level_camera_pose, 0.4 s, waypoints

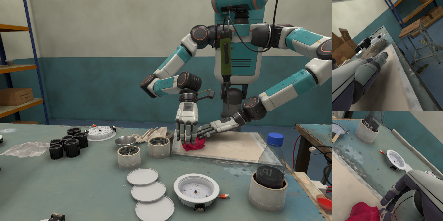R 86 323 681, -1 100 -4, -13 -4 -99, 2, tips 15 37 120, 22 56 121, 4 54 122, -13 59 120, -29 60 108. L 191 396 803, -25 97 4, 97 25 -2, 25, tips 56 -104 74, 26 -140 93, 4 -148 99, -18 -142 92, -40 -120 81. Camera 1148, 0 30 96, 100 1 0
R522581420499600496487496401002t500500500i500500500m500500500r500500500l500500500 L548599451475597504597525498025t500500500i500500500m500500500r500500500l500500500

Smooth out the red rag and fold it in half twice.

R522581421500600501487501401043t499480502i500522502m500523501r500518499l502518499 L548600451478597505597522498023t500500499m500504505
